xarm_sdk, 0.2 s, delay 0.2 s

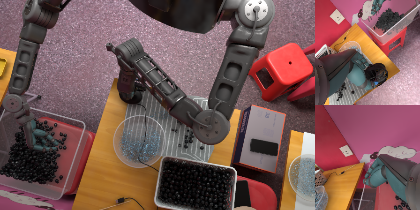R 623 -212 94, -11 84 -53, 99 12 -1, 0, tips 15 38 124, 16 56 125, 6 44 74, -10 40 66. L 267 -55 153, -34 -3 -94, -93 -12 34, 56, tips 15 -12 125, 21 -83 126, 4 -82 125, -12 -84 122. Base. Camera 529 195 1150, -22 -10 -97, -44 90 1
right.set_servo_cartesian([623.1, -211.7, 93.6, -179.4, -57.9, 96.6])
right.set_gripper_position(0)
right.move_thumb(15.3, 38.2, 123.9)
right.move_index(16.4, 55.9, 125.4)
right.move_middle(6.3, 43.6, 74.4)
right.move_ring(-10.1, 40.2, 66.2)
left.set_servo_cartesian([267.3, -55.1, 153.3, 160.3, 0.7, -83.1])
left.set_gripper_position(495)
left.move_thumb(15.2, -11.8, 124.7)
left.move_index(20.9, -83.1, 125.6)
left.move_middle(4.1, -82.4, 125.4)
left.move_ring(-12.4, -83.9, 121.7)
base.move(0.0, 0.0, 0.0)

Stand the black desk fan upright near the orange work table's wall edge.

right.set_servo_cartesian([622.9, -211.7, 93.5, -179.5, -57.9, 96.7])
right.move_thumb(15.4, 37.8, 124.0)
right.move_index(16.3, 56.0, 125.4)
right.move_middle(5.8, 43.6, 74.4)
right.move_ring(-10.1, 40.2, 66.5)
left.set_servo_cartesian([263.6, -55.4, 142.0, 160.4, 0.6, -83.0])
left.set_gripper_position(510)
left.move_thumb(15.2, -10.6, 124.7)
left.move_index(20.9, -83.4, 125.6)
left.move_middle(4.1, -83.1, 125.4)
left.move_ring(-12.4, -83.5, 121.7)
base.move(-0.1, 0.2, 0.0)
